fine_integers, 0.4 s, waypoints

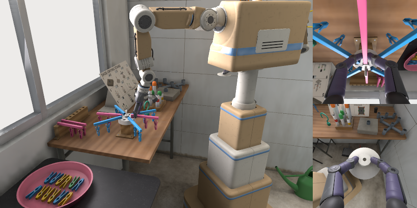R 339 -119 234, 49 58 -65, 76 -64 0, 27, tips 0 -23 146, 0 21 146. L 145 584 122, 19 21 -96, -79 62 -2, 5, tips 0 12 144, 0 -10 146. Base. Camera -937 905 648, 86 -35 -38, -38 -93 -1
33854,-11885,23390,-23291,-10815,-10756,2651,0,-2258,14615,0,2053,14650,14512,58356,12200,-12610,25766,1513,474,0,1161,14448,0,-973,14551,0,0,0

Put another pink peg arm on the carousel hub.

33853,-11899,23394,-23304,-10827,-10752,1154,0,-1523,14424,0,1007,14286,14495,58362,11275,-12613,25768,1509,940,0,1515,14468,0,-1303,14578,0,-7,0
